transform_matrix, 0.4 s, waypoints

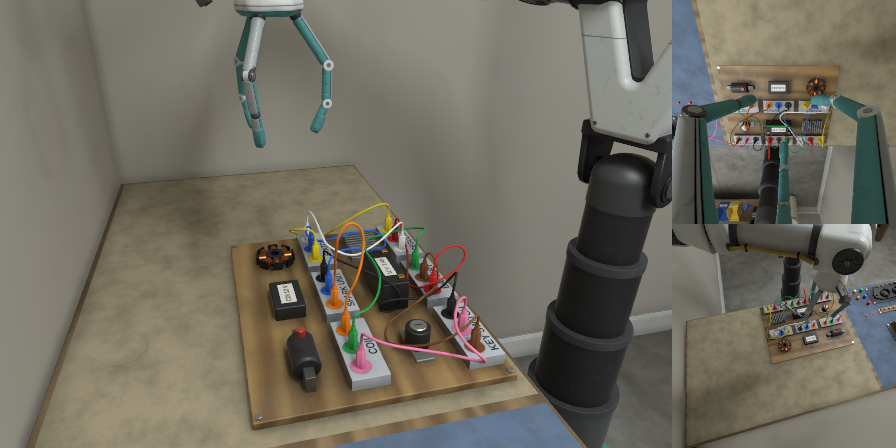R 491 -241 284, 0 0 -100, -74 -67 0, 95, tips 0 -54 200, 46 26 199, -47 27 200. Base. Camera 785 384 474, -48 -76 -44, -85 53 0
matrix: 0.670 -0.742 -0.004 0.491 -0.742 -0.670 0.004 -0.241 -0.006 0.000 -1.000 0.284; gripper: 0.095; thumb: 0.000 -0.054 0.200; index: 0.046 0.026 0.199; middle: -0.047 0.027 0.200
base: 0.000 0.000 0.000

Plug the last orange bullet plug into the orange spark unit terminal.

matrix: 0.670 -0.742 -0.003 0.493 -0.742 -0.670 0.001 -0.243 -0.003 0.002 -1.000 0.286; gripper: 0.126; thumb: 0.000 -0.069 0.200; index: 0.060 0.034 0.199; middle: -0.060 0.035 0.200
